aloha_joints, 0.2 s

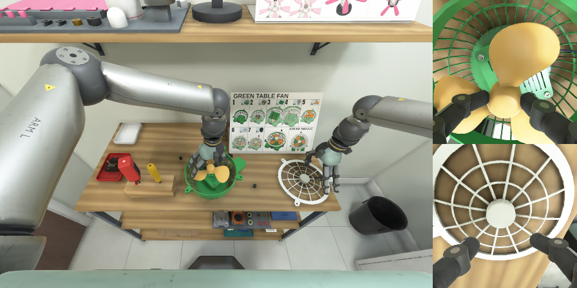R joints 103 61 -125 94 -65 14 -74, 491 -399 93, -8 14 -99, -96 -28 3, 50, tips 0 -35 145, 23 103 129, 0 33 147, -23 100 131. L joints 101 7 -115 92 -70 11 -77, 497 23 121, -3 7 -100, 33 -94 -8, 29, tips 0 24 144, 23 -78 145, 0 -23 146, -23 -78 145. Torso joints 775. Base. Head 0 50. Camera 132 -2 697, 64 0 -77, 0 -100 0
[1.756, 0.126, -2.013, 1.608, -1.219, 0.192, -1.338, 0.23, 0.000, 0.024, 0.144, 0.023, -0.078, 0.145, 0.000, -0.023, 0.146, -0.023, -0.078, 0.145, 1.795, 1.060, -2.183, 1.633, -1.137, 0.241, -1.290, 0.40, 0.000, -0.035, 0.145, 0.023, 0.103, 0.129, 0.000, 0.033, 0.147, -0.023, 0.100, 0.131, 0.775, 0.000, 0.000, 0.000, 0.001, 0.874]

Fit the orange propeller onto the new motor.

[1.737, 0.136, -1.993, 1.596, -1.236, 0.187, -1.210, 0.11, 0.000, 0.012, 0.141, 0.023, -0.078, 0.145, 0.000, -0.005, 0.140, -0.023, -0.078, 0.145, 1.796, 1.059, -2.182, 1.633, -1.138, 0.242, -1.289, 0.40, 0.000, -0.035, 0.145, 0.023, 0.103, 0.129, 0.000, 0.033, 0.147, -0.023, 0.103, 0.128, 0.775, 0.000, 0.000, 0.000, 0.002, 0.873]
